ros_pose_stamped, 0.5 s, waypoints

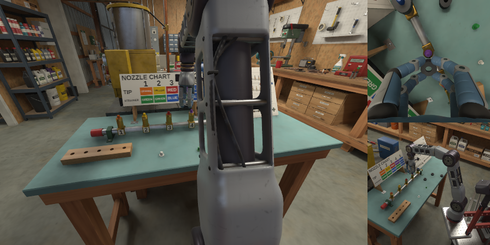R 737 -351 133, 0 1 -100, -51 86 1, 10, tips 18 -13 145, 18 13 145, -18 13 146, -18 -13 146. Base. Head -47 27. Camera 312 123 366, 61 -65 -46, -73 -68 0
pose: {position: {x: 0.7368, y: -0.3507, z: 0.1327}, orientation: {x: 0.262, y: -0.965, z: -0.006, w: 0.000}}
gripper: {position: 0.0104}
thumb: {thumb_x: 0.0185, thumb_y: -0.0134, thumb_z: 0.1454}
index: {index_x: 0.0184, index_y: 0.0129, index_z: 0.1452}
middle: {middle_x: -0.0184, middle_y: 0.0131, middle_z: 0.1459}
ring: {ring_x: -0.0184, ring_y: -0.0127, ring_z: 0.1455}
base: {forward: 0.0000, left: 0.0000, turn_left: 0.000}
head: {pan: -0.818, tilt: 0.480}

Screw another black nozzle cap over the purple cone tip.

pose: {position: {x: 0.7233, y: -0.3586, z: 0.1277}, orientation: {x: 0.261, y: -0.965, z: -0.005, w: 0.006}}
gripper: {position: 0.0000}
thumb: {thumb_x: 0.0178, thumb_y: -0.0079, thumb_z: 0.1432}
index: {index_x: 0.0194, index_y: 0.0047, index_z: 0.1421}
middle: {middle_x: -0.0174, middle_y: 0.0036, middle_z: 0.1425}
ring: {ring_x: -0.0174, ring_y: -0.0043, ring_z: 0.1424}
